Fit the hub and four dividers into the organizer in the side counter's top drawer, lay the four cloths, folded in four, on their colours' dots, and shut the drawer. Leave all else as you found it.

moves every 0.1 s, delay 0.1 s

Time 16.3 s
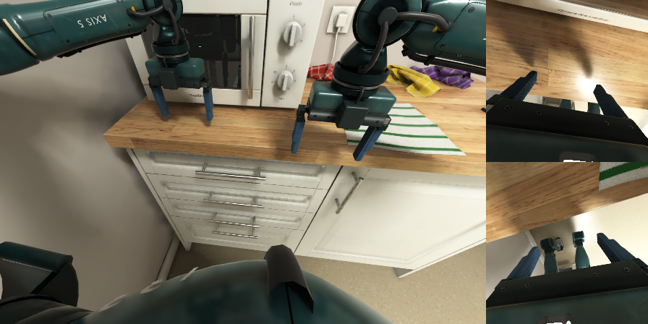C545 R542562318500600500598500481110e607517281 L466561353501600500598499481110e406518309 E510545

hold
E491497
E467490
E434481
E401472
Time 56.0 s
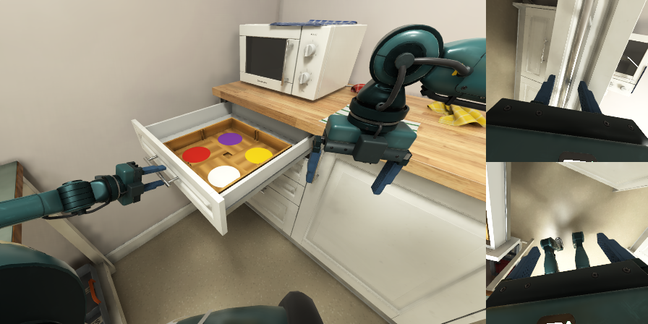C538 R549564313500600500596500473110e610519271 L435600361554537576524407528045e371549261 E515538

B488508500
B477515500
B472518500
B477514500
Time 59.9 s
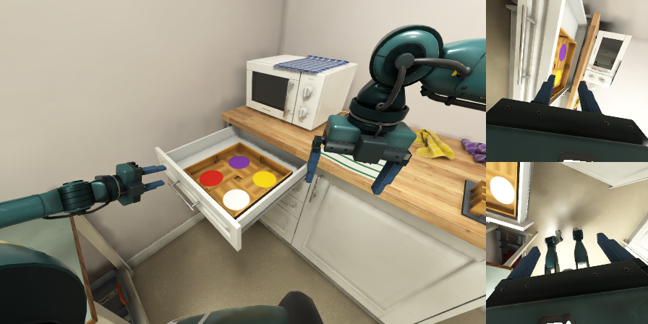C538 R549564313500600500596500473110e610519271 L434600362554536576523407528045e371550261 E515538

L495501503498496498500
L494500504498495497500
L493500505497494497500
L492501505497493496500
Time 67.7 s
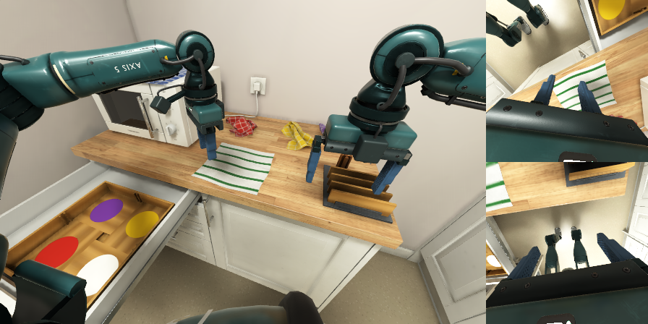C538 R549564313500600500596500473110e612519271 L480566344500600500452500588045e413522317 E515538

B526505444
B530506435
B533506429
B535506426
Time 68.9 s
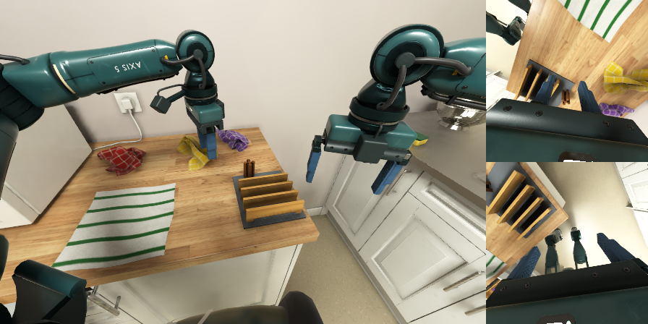C538 R549564313500600500596500473110e611519270 L480566344500600500452500588045e412522316 E515538

hold
hold
hold
hold
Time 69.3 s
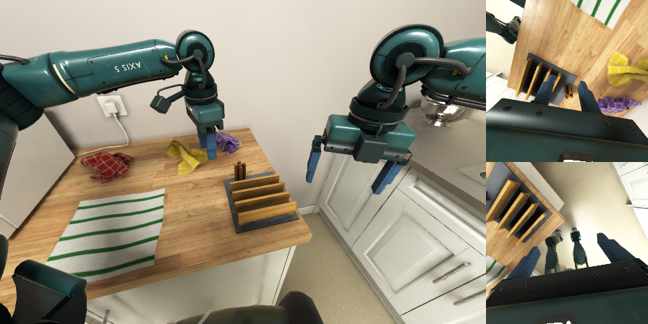C538 R549564313500600500596500473110e610519271 L480566344500600500452500588045e411522314 E515538

hold
hold
hold
E497502
E486509
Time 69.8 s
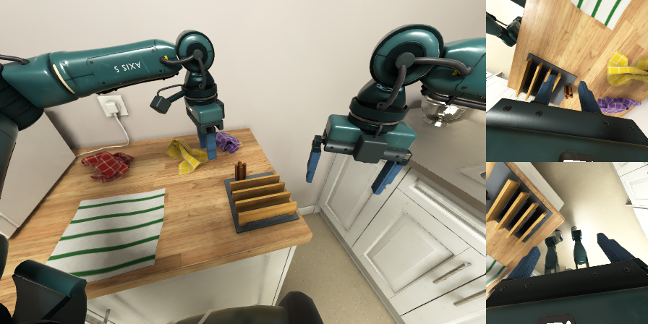C538 R549564313500600500596500473110e610519271 L480566344500600500452500588045e411522314 E515538

E473516
E470518
hold
hold
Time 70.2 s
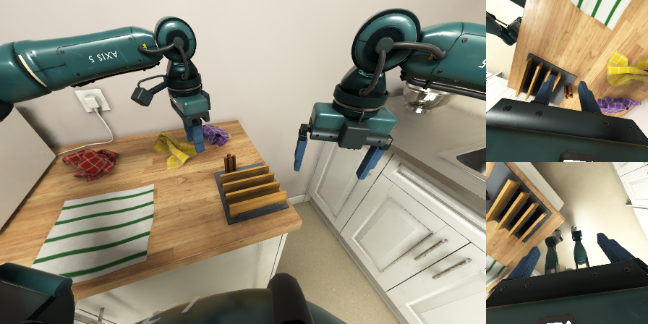C541 R541563318500600500599500483110e606518282 L469564342500600500443500582045e403521306 E509541

hold
hold
hold
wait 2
L505505506500496500503
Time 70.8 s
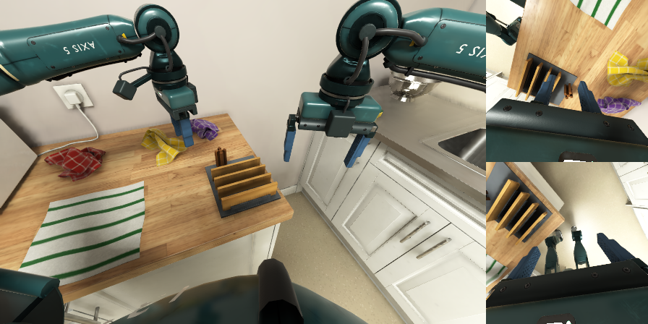C542 R539562319500600500599500485110e604518284 L466564341500600500442500581045e401521304 E508542

L510510513500492500506
L515516520500488500500
L518519524500485500503
L520521525500483500500
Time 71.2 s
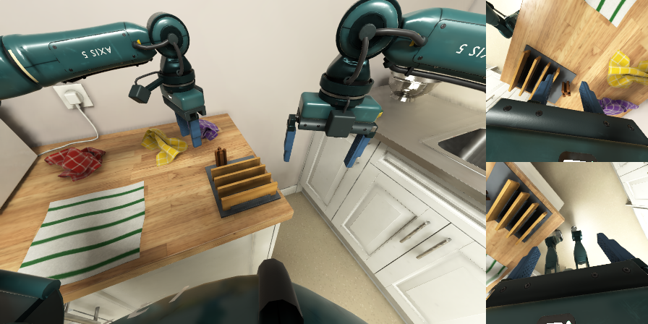C542 R539563319500600500599500485110e604518284 L471569347500600500431500573054e408522309 E508542

L521521526501482500504
L521521526501483500500
L520520526501484500500
L516516521501487500500
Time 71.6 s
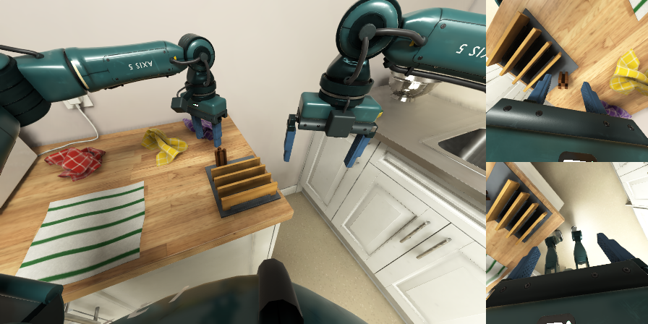C542 R539562319500600500599500485110e604518284 L479577357500600500417500556058e417525313 E508542

L511510514501491500500
L505505507501495500500
L501502502500498500503
hold
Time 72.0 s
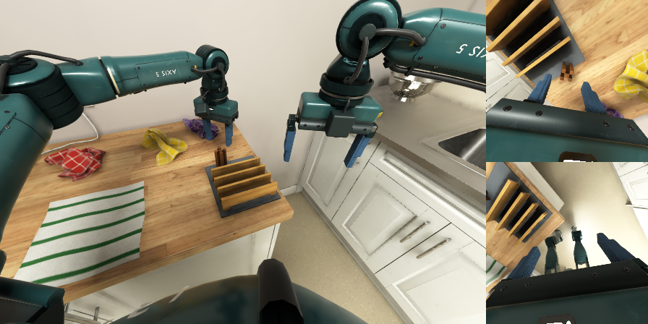C542 R539562319500600500599500485110e604518284 L484582363500600500410500543058e425527316 E508542

L500500500
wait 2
L500506500500500500496
L500513500500500500492
L500520500500499500500
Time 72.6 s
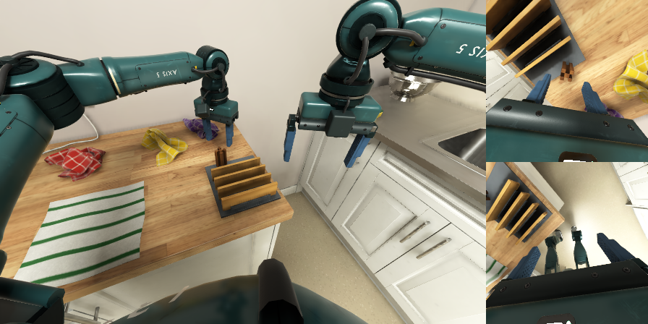C542 R539562319500600500599500485110e604518285 L484583363500600500409500542053e425529317 E508542

L500524501500499499496
L500526500
L500526500
L501521500
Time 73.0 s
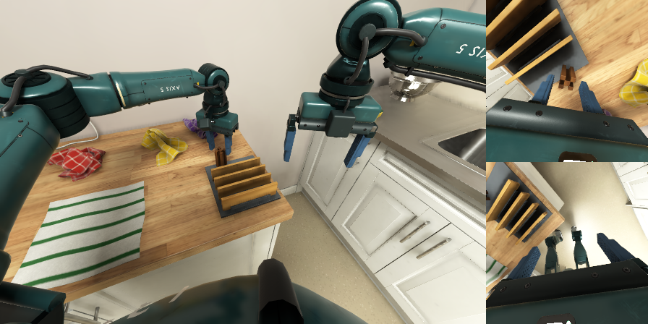C542 R539562319500600500599500485110e604518284 L484592364500600500409500542049e424532317 E508542

L501514500
L500507500
hold
hold
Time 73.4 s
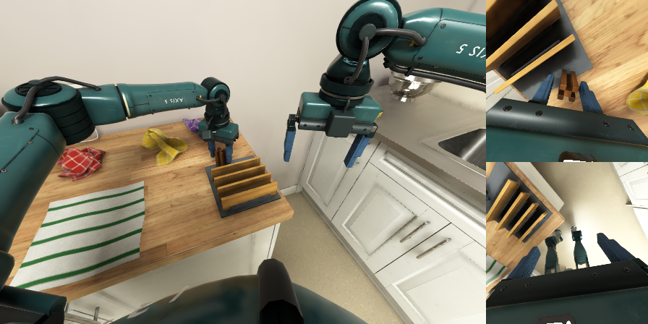C542 R539562319500600500599500485110e605518284 L484599364500600500409500542049e425535317 E508542

hold
L500500500500500500460
L500500500500500500460
L500500500500500500460
L500500500500500500460
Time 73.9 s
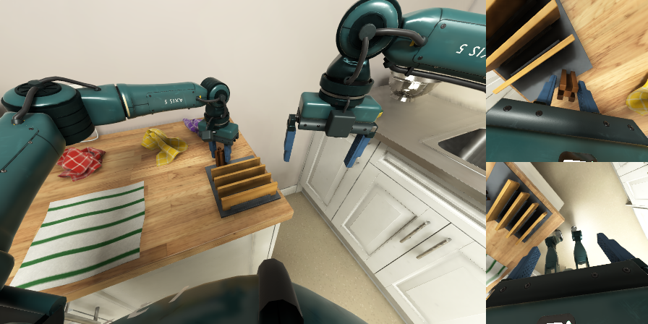C542 R539562319500600500599500485110e604518284 L484599364500600500409500542031e425535317 E508542

hold
hold
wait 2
L500491500
L500480500
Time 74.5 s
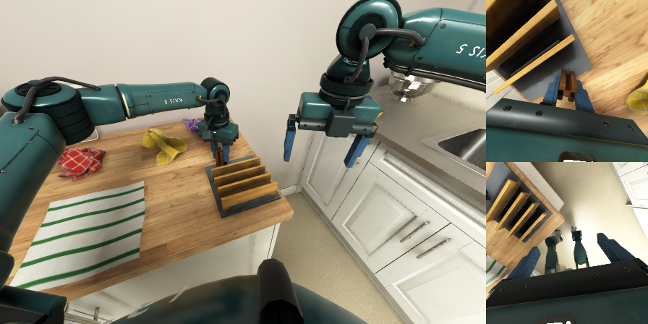C542 R539562319500600500599500485110e604518284 L484599364500600500409500542027e425535317 E508542

L500469500e501483499
L499465499e499480497
L494467496
L486474490
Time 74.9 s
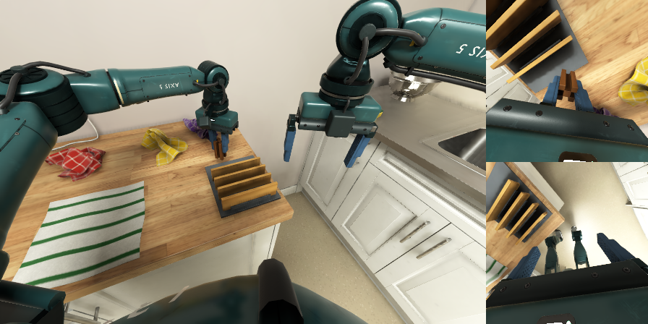C542 R539563319500600500599500485110e604518284 L483586363500600500409500542027e423528316 E508542

L476483484500499500500
L470490480
L468493478
L467493477
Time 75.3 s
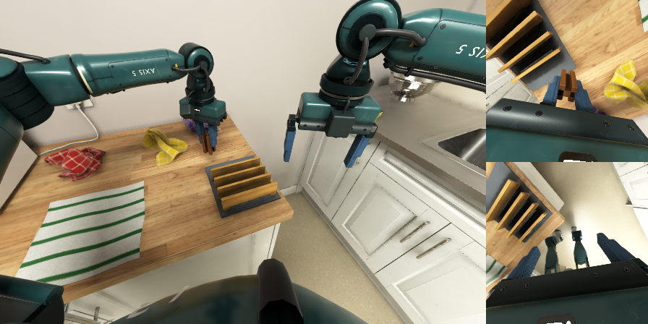C542 R539563319500600500599500485110e605518284 L475579357500600500409500541027e414526312 E508542

L467493477
L467494477
L468493478
L468494478
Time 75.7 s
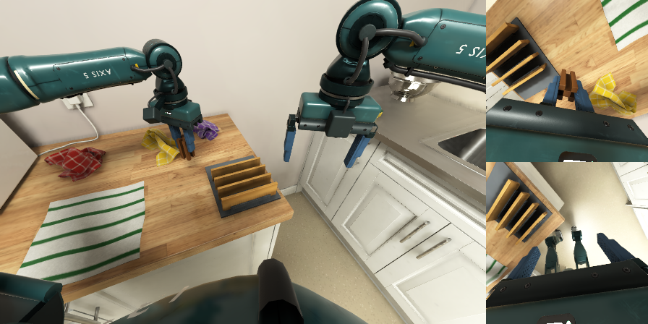C542 R539563319500600500599500485110e605518284 L461577348501600500409500541027e399525303 E508542

L475495483
L483496488
L491498494
hold
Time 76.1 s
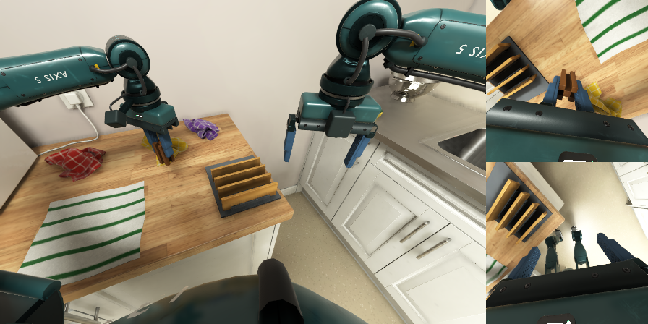C542 R539563319500600500599500485110e605518285 L450574340500600500409500541027e390527295 E508542

hold
hold
B500500502
B500500508
B500500516
